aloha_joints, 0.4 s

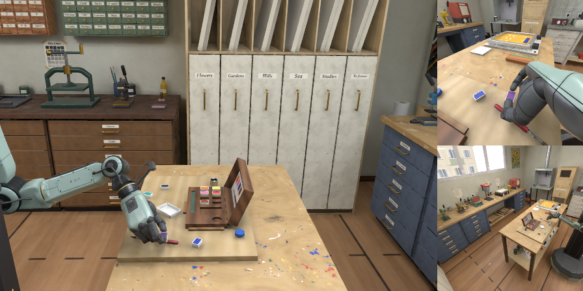R joints 86 2 108 -37 -78 97, -3 -541 64, 6 -55 -83, -99 -10 0, 14, tips 23 33 129, 23 78 131, 8 53 79, -13 49 71. Torso joints 714. Base. Camera -943 -662 713, 94 -4 -35, -4 -100 1
[1.508, 0.037, 1.881, -0.639, -1.356, 1.690, 0.12, 0.023, 0.033, 0.129, 0.023, 0.078, 0.131, 0.008, 0.053, 0.079, -0.013, 0.049, 0.071, 0.714, 0.000, 0.000, 0.000]

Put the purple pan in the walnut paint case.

[1.490, 0.071, 1.904, -0.482, -1.275, 1.444, 0.00, 0.023, 0.037, 0.127, 0.024, 0.073, 0.128, 0.008, 0.054, 0.076, -0.013, 0.050, 0.068, 0.714, 0.000, 0.000, 0.000]
